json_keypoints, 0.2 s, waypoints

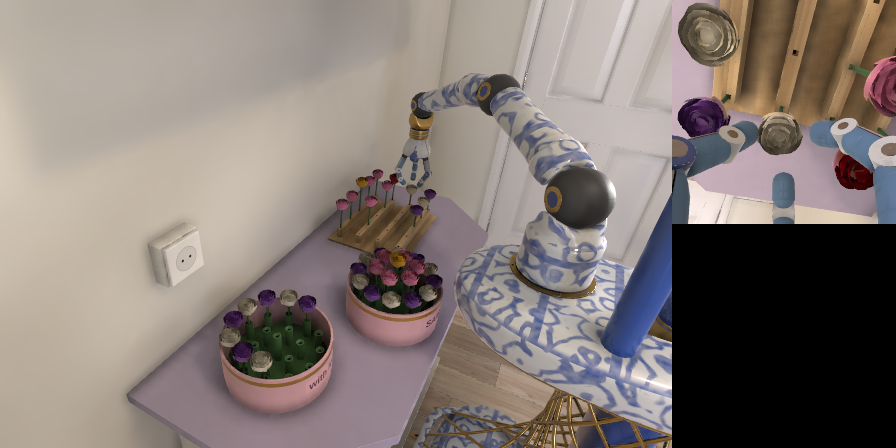R 523 -427 130, 1 1 -100, 97 -26 1, 44, tips 0 -30 147, 26 15 146, -26 14 146. Base. Camera 96 815 725, 43 -74 -52, -86 -51 3
{"arm": {"points": [522.0, -428.0, 249.8, 492.2, -419.1, 129.6, 553.6, -435.4, 130.0], "thumb": [0.0, -29.9, 146.9], "index": [26.0, 14.8, 146.4], "middle": [-25.7, 14.4, 146.1]}, "base": [0.0, 0.0, 0.000]}

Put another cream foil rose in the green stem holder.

{"arm": {"points": [519.7, -427.6, 228.6, 490.3, -419.1, 108.3, 551.5, -435.3, 108.9], "thumb": [0.0, -30.0, 146.9], "index": [26.6, 15.4, 146.3], "middle": [-25.3, 13.8, 146.0]}, "base": [-0.1, -0.3, 0.000]}
